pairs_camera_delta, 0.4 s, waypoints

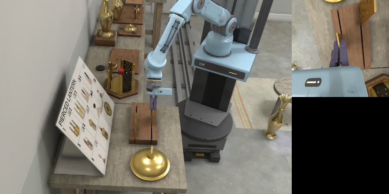R 30 45 1331, -5 100 4, -100 -5 -3, 2. Base. Camera 986, 6 -77 -63

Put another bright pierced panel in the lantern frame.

position x=-1 y=-49 z=-31 rotation rx=-0.1 ry=+0.8 rz=+1.4 grip=-2 | base forward=+0 left=+0 turn_left=+0.0
